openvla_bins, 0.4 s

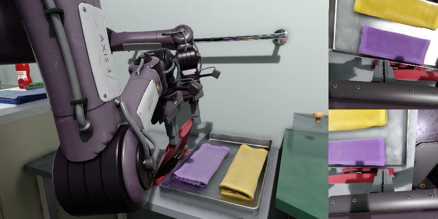R 27 81 658, 20 92 35, -41 40 -82, 2. L 111 37 824, 18 97 13, -37 19 -91, 2. Base. Camera 1104, -4 -97 -25

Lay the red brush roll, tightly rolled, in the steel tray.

131 126 125 129 130 127 9 132 126 126 128 128 128 9 128 128 128
